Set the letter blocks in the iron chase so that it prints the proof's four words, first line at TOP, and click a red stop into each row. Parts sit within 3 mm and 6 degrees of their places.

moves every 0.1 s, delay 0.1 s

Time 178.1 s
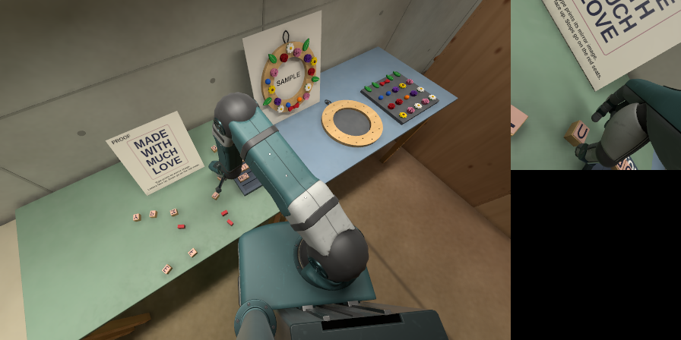C561 R459724369509599511424500565024t515519624i515574626m506543574e490585332

R499510500501498499500t500505500i500494499
R499510499
R499508499i500495500
R500505499t500504500i500496500
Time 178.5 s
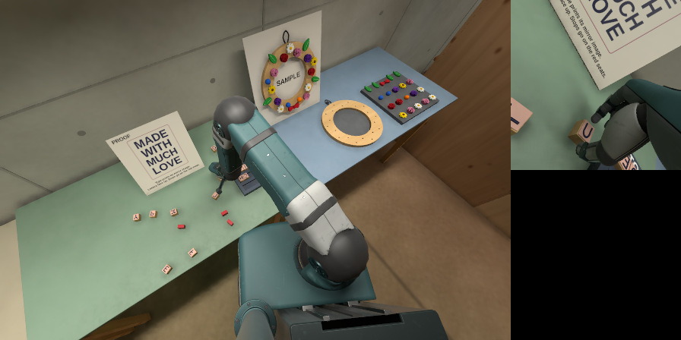C561 R458726370510599512423500564021t515521624i515571625m506543574e490588333

R500502500i500496500
Rt500503500i500495500
Rt500501500i500496500
Rt500503499i500497499
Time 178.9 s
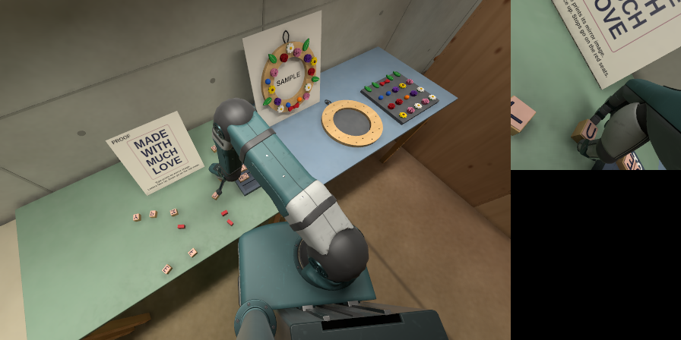C561 R458728369510599512423500564014t515526624i515566626m506543574e489590333

Rt501509498i501493498m500500497
R500499500t501513497i501489497
R501493500i502489497m500500497
R505485501500501500500t501513497i502488497m500500497
R516475504501504501500m500500497
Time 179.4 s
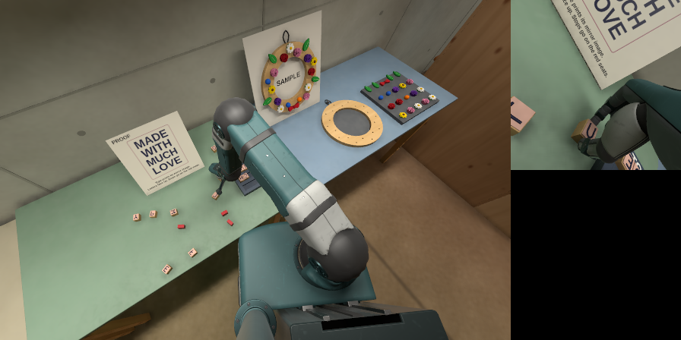C561 R458727369510599512423500564012t515527624i515565625m506543571e490588332

R530470506502507502500m500500497
R545478508503510503500m500500497
R555489508504513504500
R557497507504514504500m500500497
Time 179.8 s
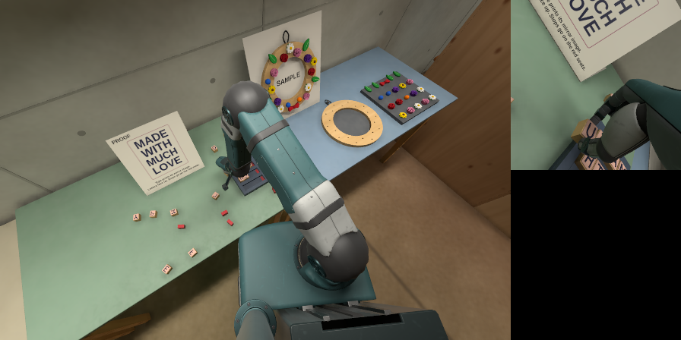C561 R470717372508599514430496571012t515527624i516565625m506543567e497578334

R554501504504513503500
R541504501503509501500
R526506500502506501500m500501498
R513504501
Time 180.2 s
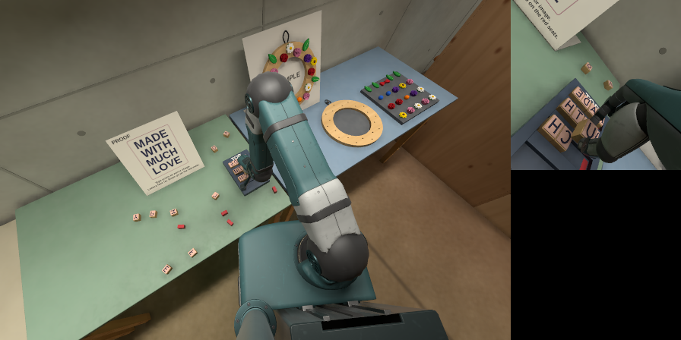C561 R491716373506598518444489582012t515527624i516565625m506543565e508579340

R505502501
hold
hold
R502505501499501500500
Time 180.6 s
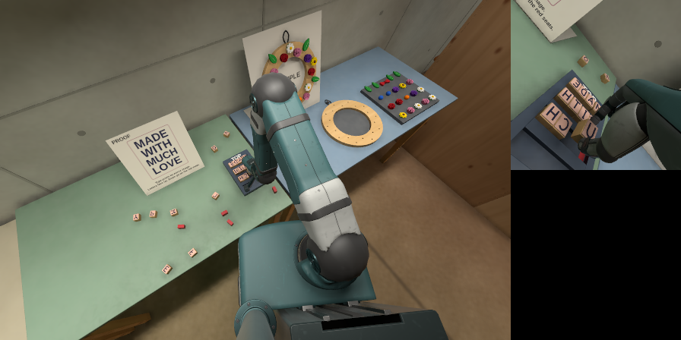C561 R494717373506598518446488583012t515527624i516565625m506545563e510581342

R502511501
R501511501500501501500
R500508500
R500506500
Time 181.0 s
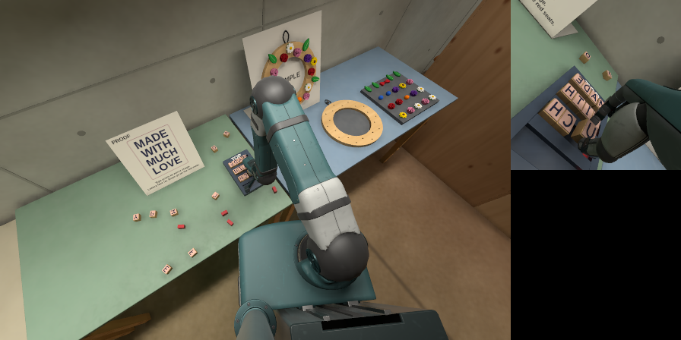C561 R495721374506598518448488584012t515527624i516565625m506545563e510584343

R500504499
R500503498
R501502498499500500500
R500501500496500498500
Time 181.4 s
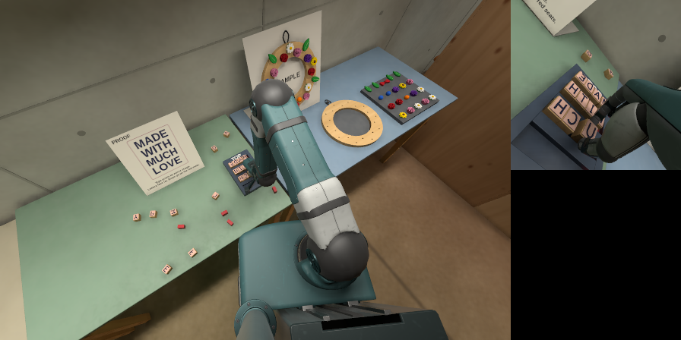C561 R495723373505598518448488584012t515527624i516565625m506545563e509586344

R499502501493500497500
R498504502492500497500
R497505501493500498500
R497503500496500499500
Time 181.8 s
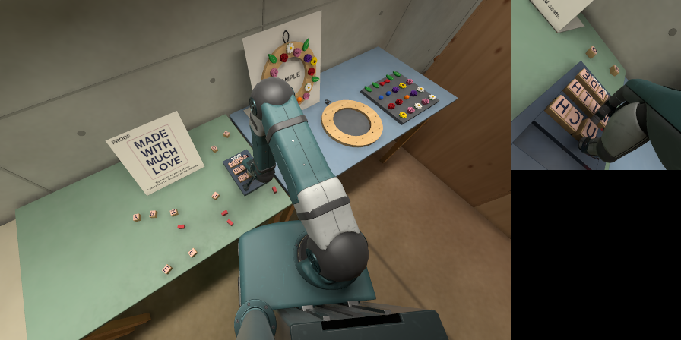C561 R494724374509599509447496585012t515528624i516566625m506545563e509584343

R498502499
hold
hold
hold
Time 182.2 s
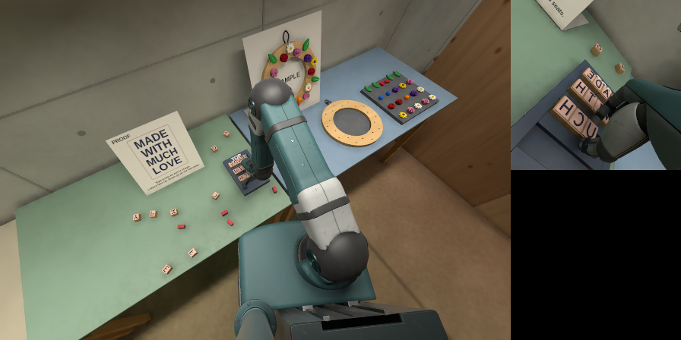C561 R493725373510599506447500585012t515528624i516566625m506545563e509585343

Rt501506499i501493498
R500499499t499500500i500499500
Rt500498500i500502500
Rt500496500i500504500
hold
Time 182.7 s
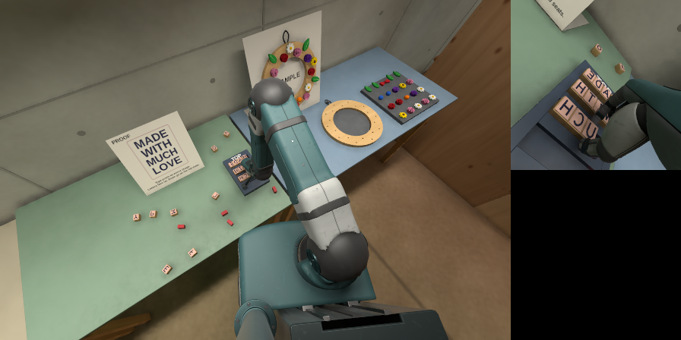C561 R493725373509599506447500585014t515527624i516567626m506545563e509584343

hold
R500494500m500499503
R499487500500499500500t500496500i500504500m500499506
R491484499501496499500m500499507
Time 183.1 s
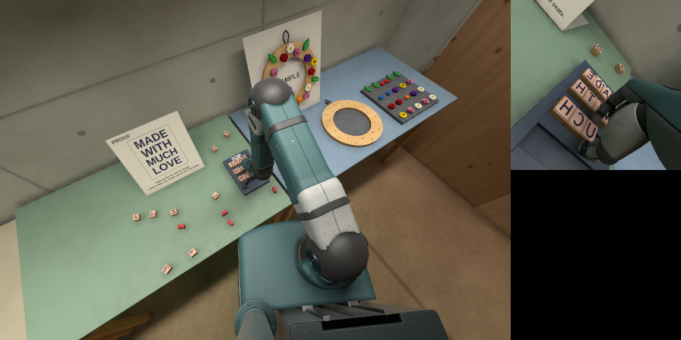C561 R494724373510599506447500585019t515524624i516570626m506544564e509583342

R481485497503491498500m500500506
R467491494506484496500m500500505
R455497490508479495500
R449500486510477495500m500500502
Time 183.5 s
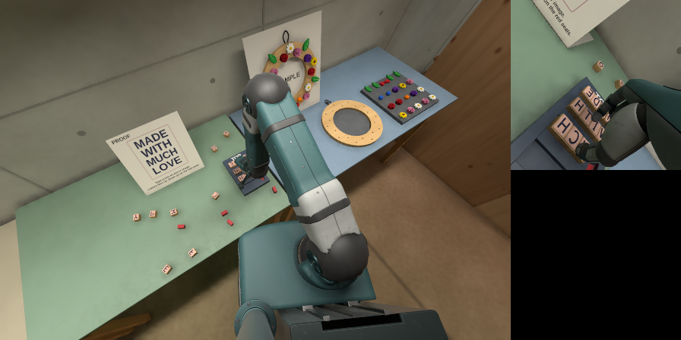C561 R485718372512599512436498577023t515520624i516574626m506543572e504579338

R447501482511476495500m500500501
R447501479511475496500
R447501476511476496500
R447501473512476497500
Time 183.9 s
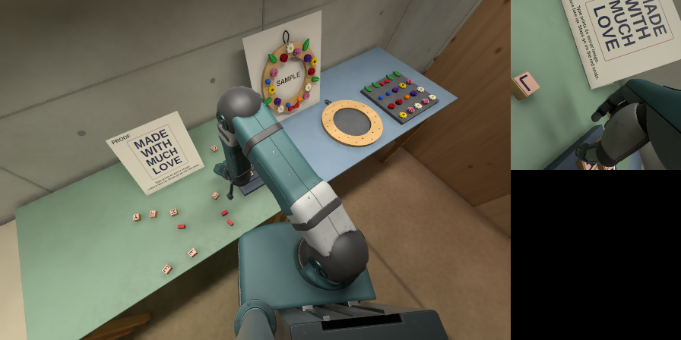C561 R464718366511594532413494548024t515520624i516574626m506543574e491582331

R448501469512476497500
R449501466512476497500
R450501464512477498500
R452501461513477499500
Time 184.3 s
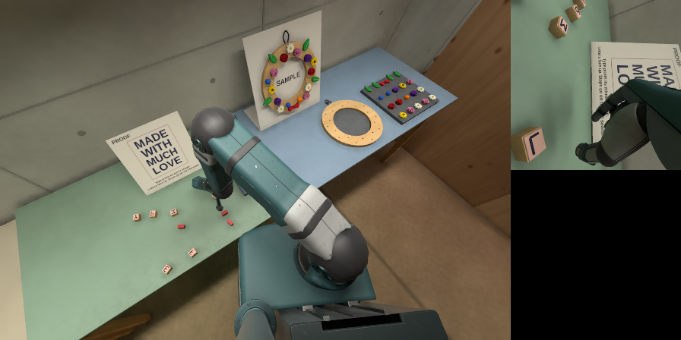C561 R441718354501586551401494513024t515520624i516574626m506543574e478585320

R454501458513478499500
R456502456513478500500
R459503455513479500500
R467506461510483501500
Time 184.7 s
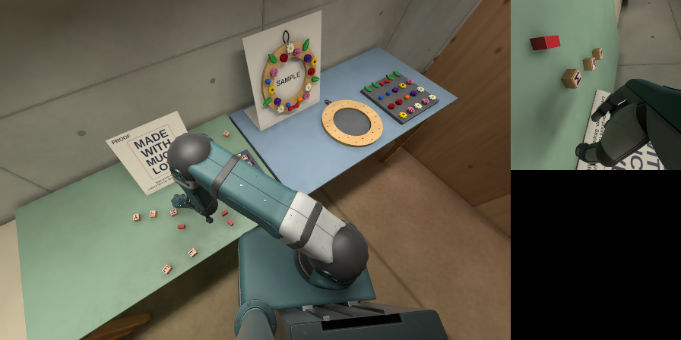C561 R421719338483575564402497478024t515520624i516574626m506543574e468590307

R477510470507488501500
R488513482504493500500
R495512492502497500500
R499508497
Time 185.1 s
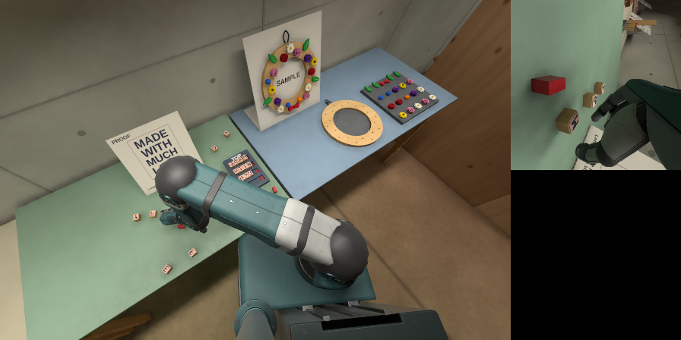C561 R410722326471566569408501460024t515520624i516574626m506543574e463597299

hold
R500500499
hold
R500501500
R500505500
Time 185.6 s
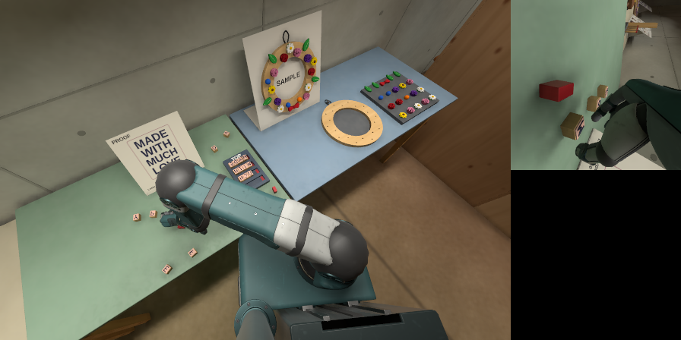C561 R409724325470566569409500459024t515520624i516574626m506543574e462599299

R500509499t500505500i499495500
R500509500
R500508500i500495500
R500505500t500504500i500494500
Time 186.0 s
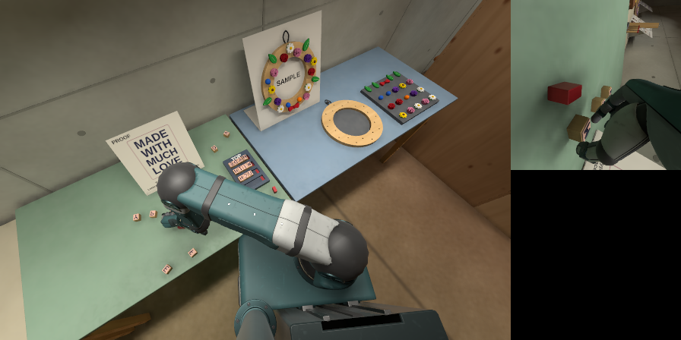C561 R409727325470566569409500459019t515523624i515571626m506543574e462602299

R500502499i500494500
Rt500504500i500494500
Rt500501500i500497499
Rt501506499i501493498m500500499
